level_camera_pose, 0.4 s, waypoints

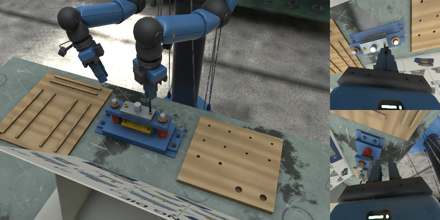R -216 715 779, 35 92 -19, -8 23 97, 22. L -38 650 630, 0 100 0, 70 0 -71, 5. Base. Camera 842, 1 75 66, 100 -1 0
R446679445535592481492523597022 L490662408500600500570500429005 B500500500

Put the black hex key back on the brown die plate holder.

R446679445535592482491523597022 L490661408500600500575500434000
